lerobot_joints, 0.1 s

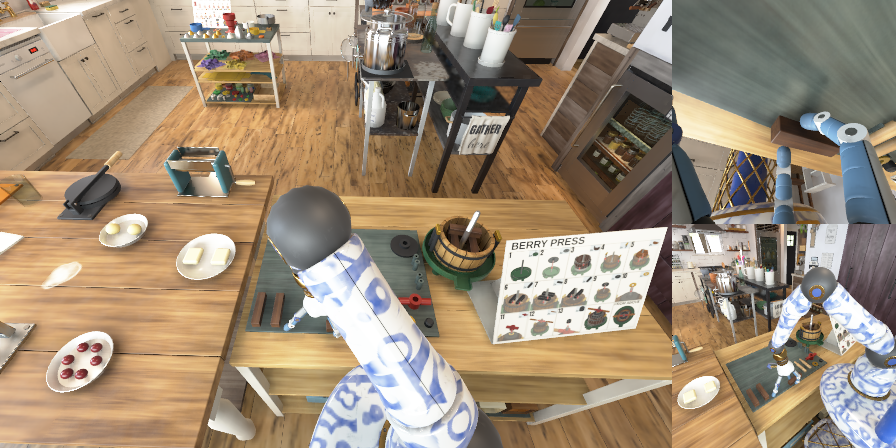R joints -49 44 -17 116 11 38 110, 347 175 27, -18 -22 -96, 11 -97 21, 102, tips 0 -117 122, 26 15 147, -26 15 147. Torso joints 572. Base. Camera 19 153 795, 68 1 -74, 2 -100 0
{"j1.pos": -48.8, "j2.pos": 43.9, "j3.pos": -16.7, "j4.pos": 116.2, "j5.pos": 11.4, "j6.pos": 38.1, "j7.pos": 109.8, "grip.pos": 72, "thumb_x.pos": 0.0, "thumb_y.pos": -117.4, "thumb_z.pos": 122.0, "index_x.pos": 25.7, "index_y.pos": 14.9, "index_z.pos": 147.0, "middle_x.pos": -25.9, "middle_y.pos": 14.7, "middle_z.pos": 146.5, "t1.pos": 571.8, "forward.pos": 0.0, "left.pos": 0.0, "turn_left.pos": 0.0}

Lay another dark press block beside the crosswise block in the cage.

{"j1.pos": -48.7, "j2.pos": 43.8, "j3.pos": -16.7, "j4.pos": 116.3, "j5.pos": 11.4, "j6.pos": 38.0, "j7.pos": 109.8, "grip.pos": 65, "thumb_x.pos": 0.0, "thumb_y.pos": -117.9, "thumb_z.pos": 122.3, "index_x.pos": 16.7, "index_y.pos": 9.9, "index_z.pos": 147.0, "middle_x.pos": -16.9, "middle_y.pos": 9.7, "middle_z.pos": 146.5, "t1.pos": 571.7, "forward.pos": 0.0, "left.pos": 0.0, "turn_left.pos": 0.0}
